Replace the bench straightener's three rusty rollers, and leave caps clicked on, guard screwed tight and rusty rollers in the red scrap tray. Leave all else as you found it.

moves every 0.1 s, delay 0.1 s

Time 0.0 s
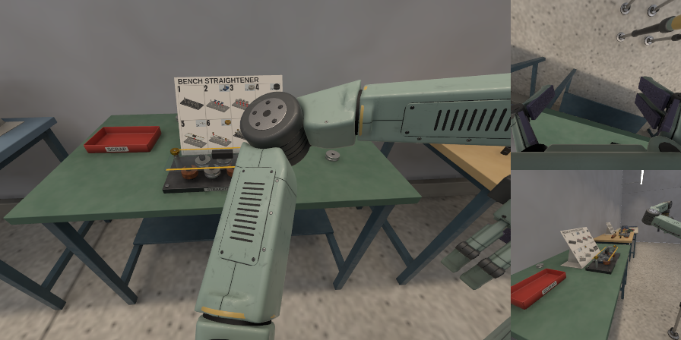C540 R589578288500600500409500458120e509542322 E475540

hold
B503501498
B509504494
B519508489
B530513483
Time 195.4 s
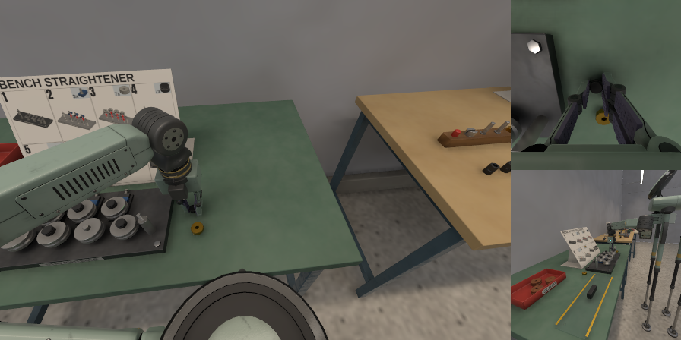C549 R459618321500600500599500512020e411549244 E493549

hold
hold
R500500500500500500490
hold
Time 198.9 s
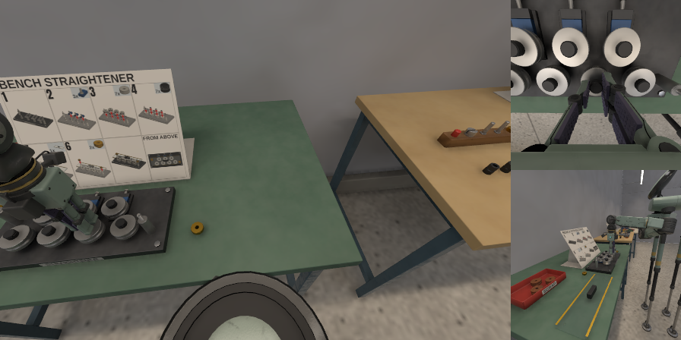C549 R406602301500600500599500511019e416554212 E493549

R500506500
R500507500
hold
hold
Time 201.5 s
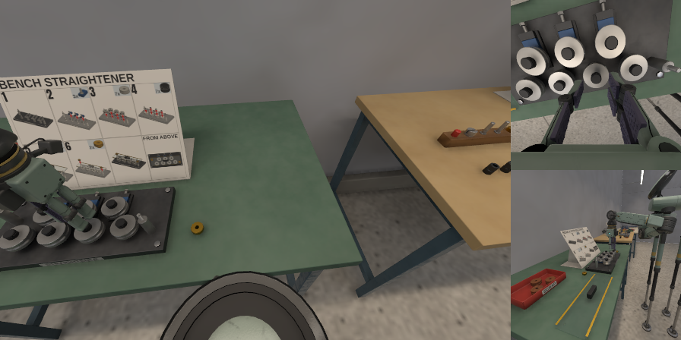C549 R406593301500600501598500482040e417552213 E493549

R502485494500537500500e503495498
R502490493500530500500e503497496
R501495495500517500500
hold
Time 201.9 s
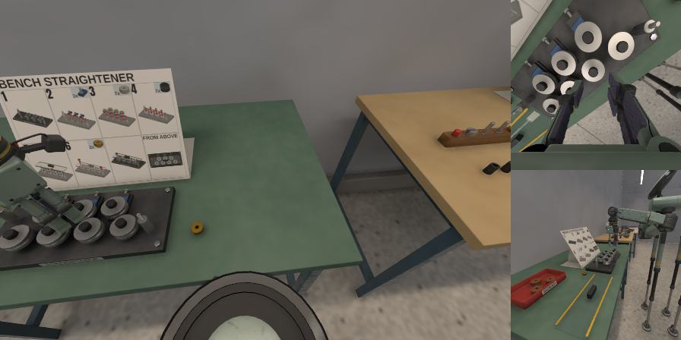C549 R407588299500600500579500438040e418548211 E493549

hold
hold
hold
B500503500
B500506500
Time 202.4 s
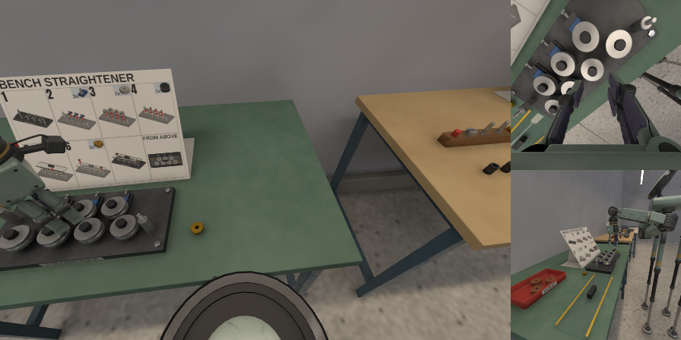C549 R407588299500600500578500438040e418548211 E493549

B500511500
B500514500
B500518500
B500521501
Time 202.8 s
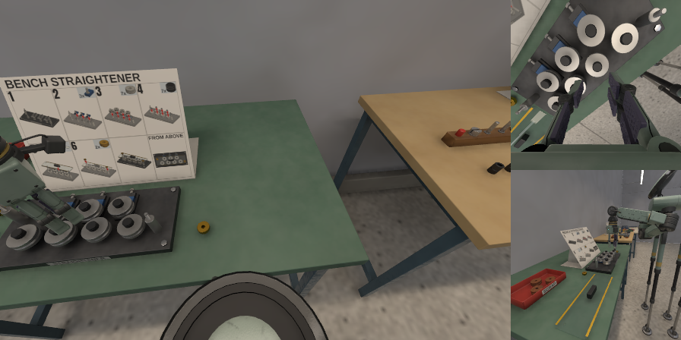C549 R407588299500600500578500438040e418548211 E493549

B500525501
B500529500
B500532500
B500534500
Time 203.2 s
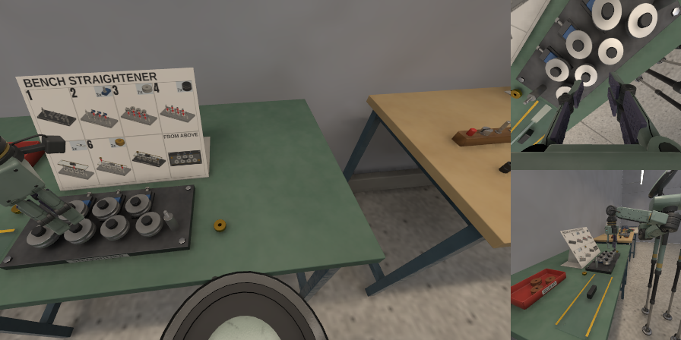C549 R407588299500600500578500438040e420548212 E493549

B500536501
B500539501
B500542501
B500543500
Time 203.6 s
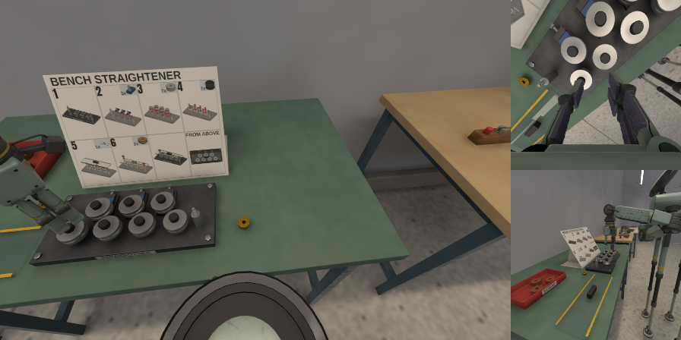C549 R407588299500600500578500438040e420548212 E493549

B500544500
B500545501
B500546501
B500547501
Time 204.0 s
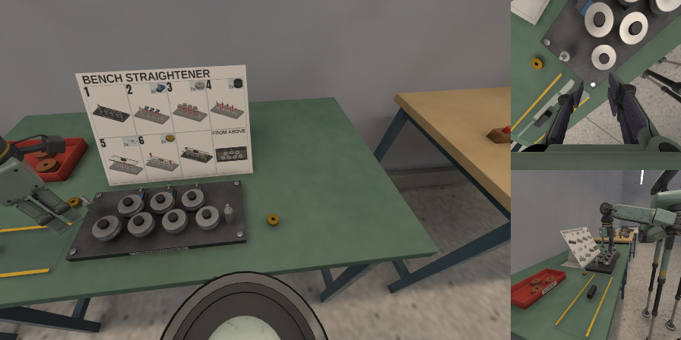C549 R407588299500600500578500438040e421548212 E493549

B500548500
B500547501
B500546501
B501546501
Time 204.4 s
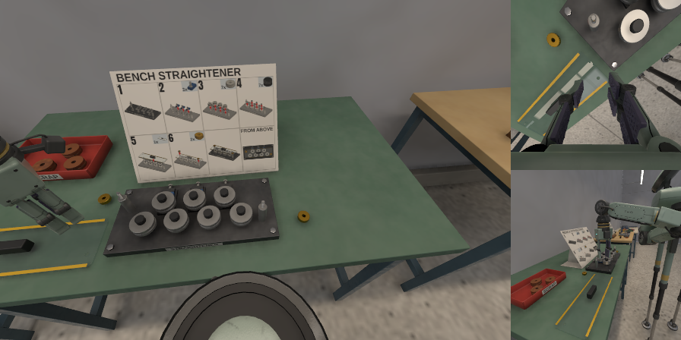C549 R407588299500600500578500438040e421548212 E493549

B501545500
B500543500
B500541501
B500540501
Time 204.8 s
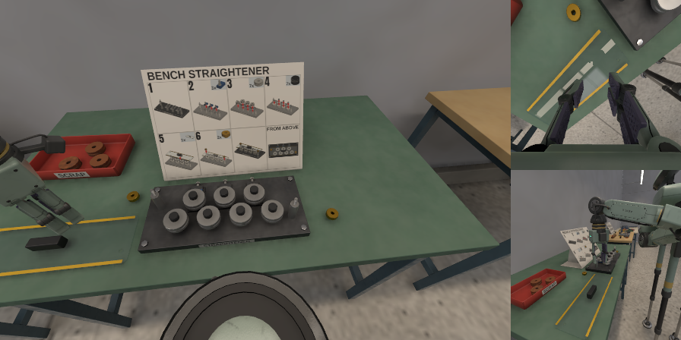C549 R407588299500600500578500438040e421548212 E493549

B500537501
B500535500
B500532500
B500530500
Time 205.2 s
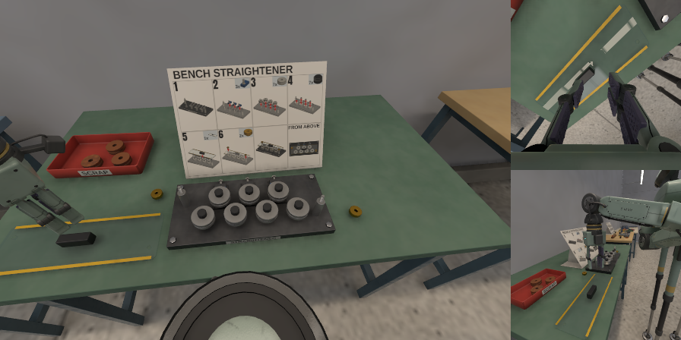C549 R407588299500600500578500438040e420548212 E493549

B500527501
B500523501
B500519500
B500515500
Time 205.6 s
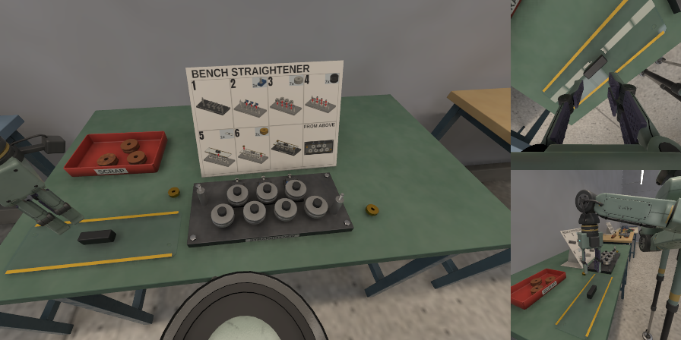C549 R407588299500600500578500438040e419548211 E493549

B500512500
B500508500
hold
hold
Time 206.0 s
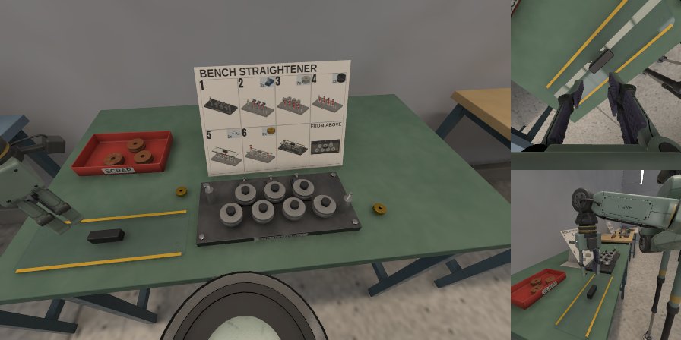C549 R407588299500600500578500438040e419548211 E493549

hold
hold
hold
R504504501500508500500
R509509503500518500500
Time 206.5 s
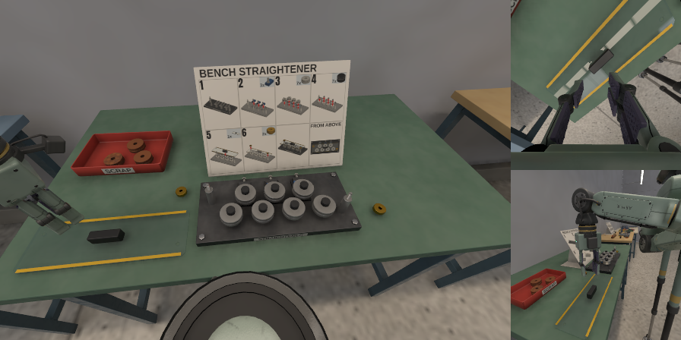C549 R407588299500600500578500438040e418548211 E493549

R509519503500527500500e500502499
R505527502500532500500e500505496
R502531500500534500500
R501532500500535500500
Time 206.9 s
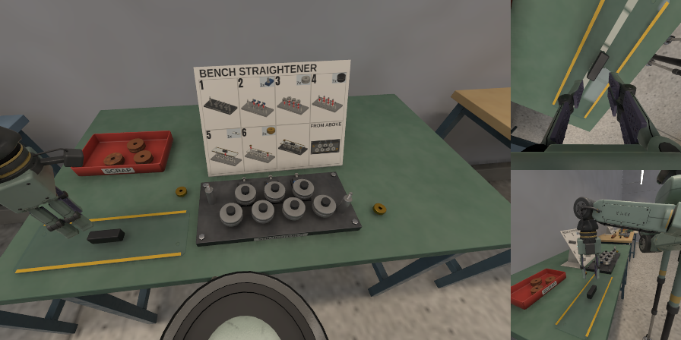C549 R410596300500600500548500412040e417553211 E493549

R500527500500529500500
R500521500500523500500
R500511500500513500500
hold
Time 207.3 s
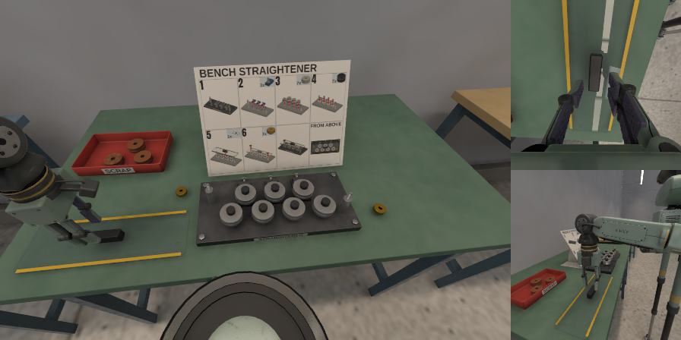C549 R410606300500600500514500401040e416560210 E493549

R500500500
hold
R501500500
R505501502
R508505503
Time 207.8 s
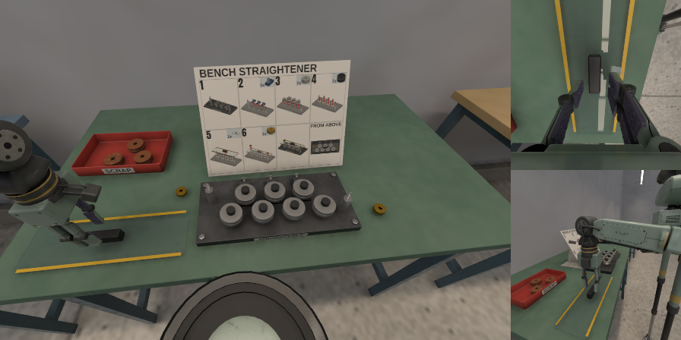C549 R410607300500600500511500401040e416560211 E493549

R507515502
R503524501
R500522500
R499511500
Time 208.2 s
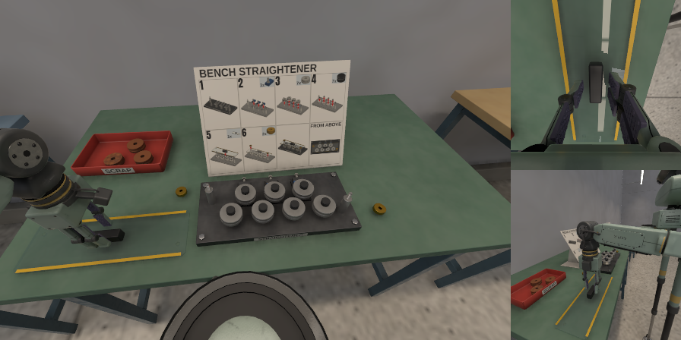C549 R413614300500600500511500401040e415564211 E493549

R500504500
hold
hold
R500499500500500500472
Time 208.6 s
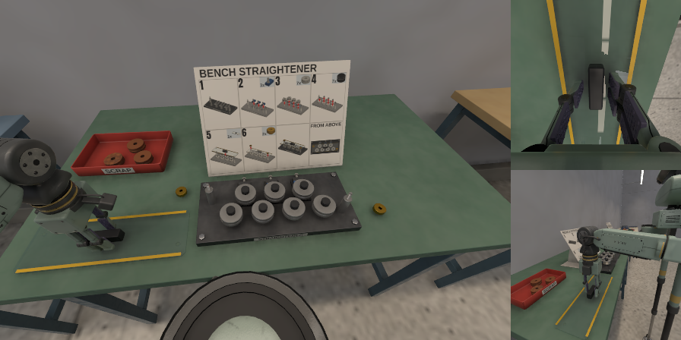C549 R412615300500600500511500401040e415564211 E493549

hold
hold
hold
hold
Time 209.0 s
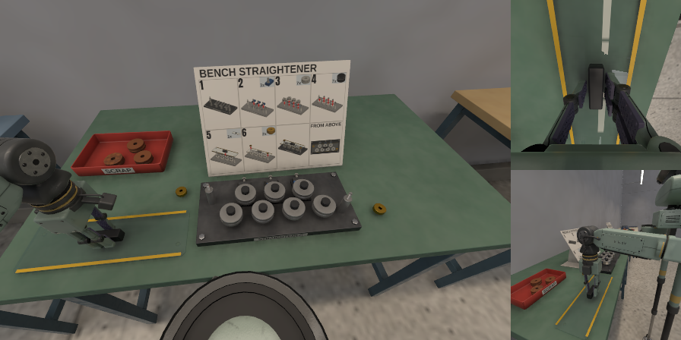C549 R412615300500600500511500401025e415564211 E493549

hold
hold
hold
hold
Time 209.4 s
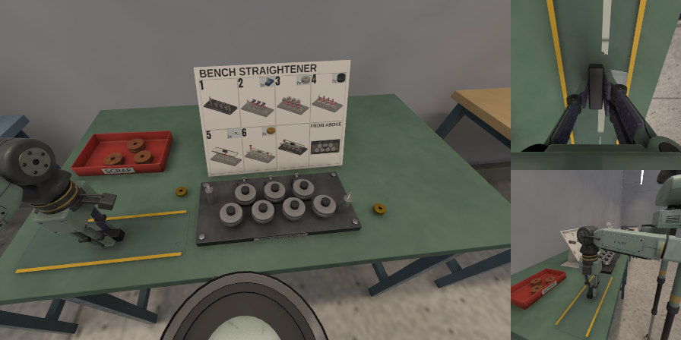C549 R412615300500600500511500401022e415564211 E493549

hold
R501490500
R503479499
R512467496
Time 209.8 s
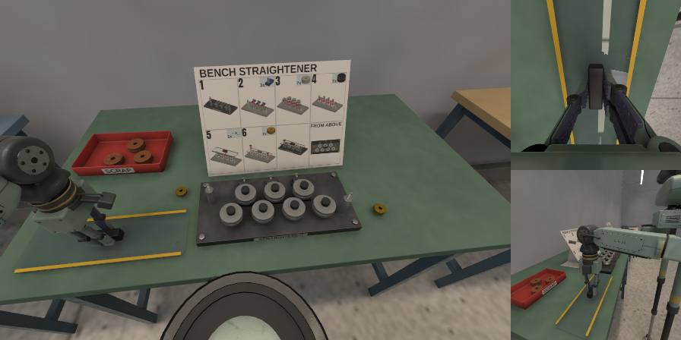C549 R413613300500600500511500401022e415564211 E493549

R523461492e507477494
R536463490e513464490
R546471489e515463489
R552480490e512473492
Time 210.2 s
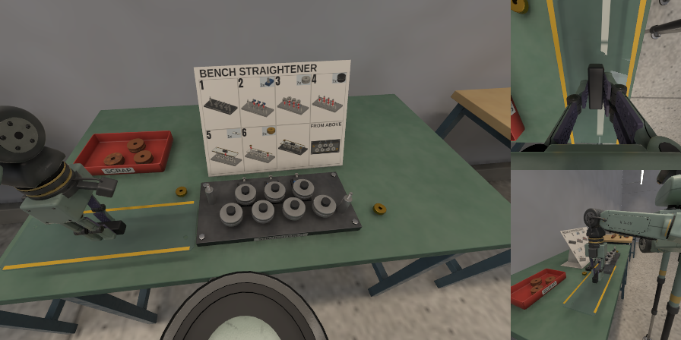C549 R424599297500600500511500401022e418554208 E493549

R555484492e508481497
R557486495e501490506
R556487498e497490513
R557488502e497484520
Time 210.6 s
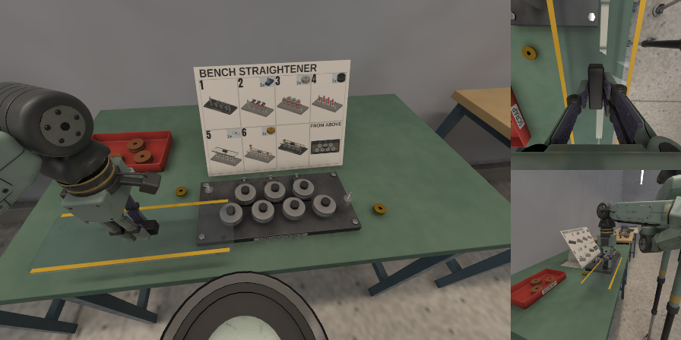C549 R446592294500600500511500401022e422545207 E493549

R557488505e494484530
R557488509e487492545
R555487513e484496558
R554487517e486498571
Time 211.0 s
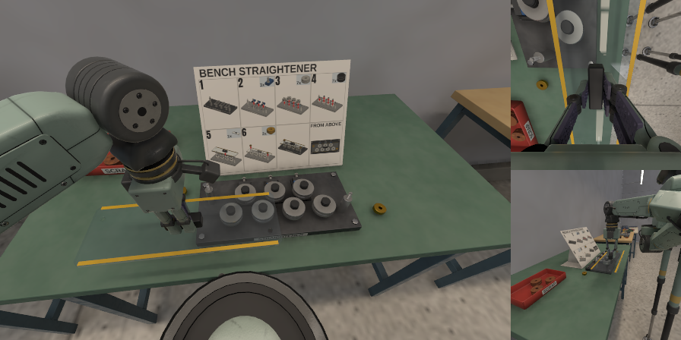C549 R471587297500600500511500401022e418539226 E493549

R553488520e493494575
R553488524e502492580
R551488527e510491579
R549491530e515499581
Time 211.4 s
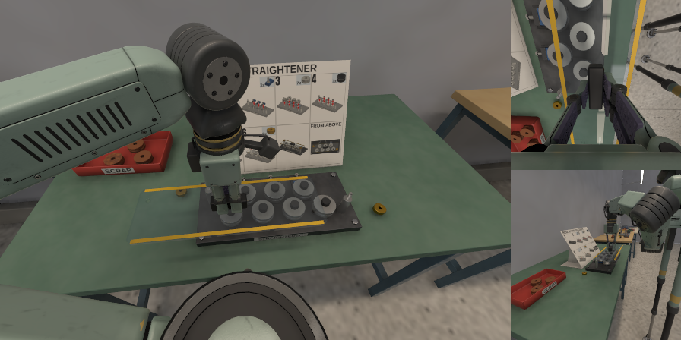C549 R490583305500600499511499401022e417536249 E493549

R548495533501500499500e520503579
R541505531e521510568
R533514526e519511552
R520519516
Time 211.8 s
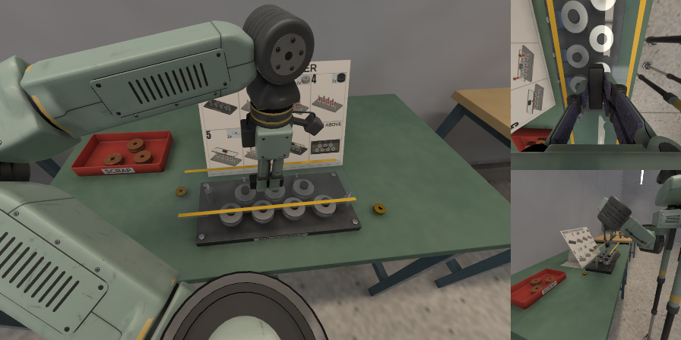C549 R508583317500600499511499401022e424536280 E493549

R509519508
R502511502
hold
hold
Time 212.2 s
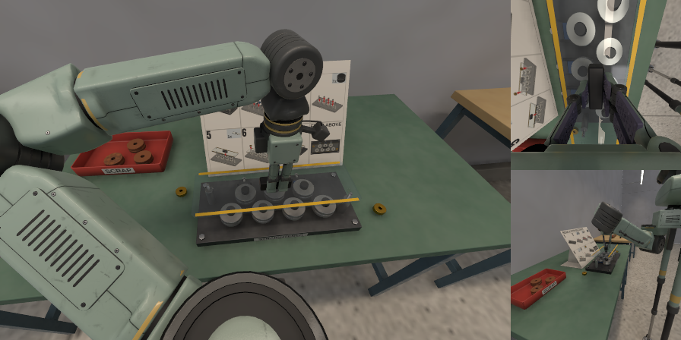C549 R512590320501600500511500401022e427539288 E493549

hold
R501499500
R503500500
R505500501
R506500501500501501500
